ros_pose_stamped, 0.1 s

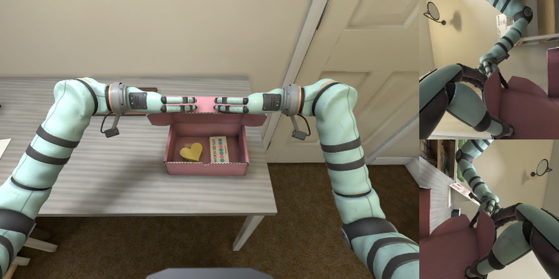R 504 -53 1017, 58 64 -50, -46 77 44, 72, tips 10 -3 105, 19 82 105, 4 81 105. L 506 69 1017, 56 -66 -50, 49 75 -44, 70, tips 13 2 104, 19 -82 105, 3 -81 106. Base. Head 0 43. Camera 157 0 1332, 61 0 -79, 0 -100 0
right_pose: {position: {x: 0.5037, y: -0.0529, z: 1.0173}, orientation: {x: -0.125, y: 0.858, z: 0.314, w: 0.386}}
right_gripper: {position: 0.0720}
right_thumb: {thumb_x: 0.0102, thumb_y: -0.0029, thumb_z: 0.1046}
right_index: {index_x: 0.0191, index_y: 0.0820, index_z: 0.1052}
right_middle: {middle_x: 0.0039, middle_y: 0.0814, middle_z: 0.1049}
left_pose: {position: {x: 0.5056, y: 0.0694, z: 1.0171}, orientation: {x: 0.142, y: 0.855, z: -0.322, w: 0.380}}
left_gripper: {position: 0.0703}
left_thumb: {thumb_x: 0.0131, thumb_y: 0.0016, thumb_z: 0.1043}
left_index: {index_x: 0.0189, index_y: -0.0819, index_z: 0.1051}
left_middle: {middle_x: 0.0034, middle_y: -0.0807, middle_z: 0.1055}
base: {forward: 0.0000, left: 0.0000, turn_left: 0.000}
head: {pan: -0.002, tilt: 0.753}

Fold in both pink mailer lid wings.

right_pose: {position: {x: 0.5092, y: -0.0531, z: 1.0257}, orientation: {x: -0.089, y: 0.883, z: 0.357, w: 0.290}}
right_gripper: {position: 0.0698}
right_thumb: {thumb_x: 0.0122, thumb_y: -0.0019, thumb_z: 0.1046}
right_index: {index_x: 0.0181, index_y: 0.0810, index_z: 0.1052}
right_middle: {middle_x: 0.0039, middle_y: 0.0813, middle_z: 0.1049}
left_pose: {position: {x: 0.5112, y: 0.0700, z: 1.0255}, orientation: {x: 0.102, y: 0.880, z: -0.364, w: 0.286}}
left_gripper: {position: 0.0704}
left_thumb: {thumb_x: 0.0131, thumb_y: 0.0026, thumb_z: 0.1043}
left_index: {index_x: 0.0179, index_y: -0.0809, index_z: 0.1051}
left_middle: {middle_x: 0.0034, middle_y: -0.0809, middle_z: 0.1055}
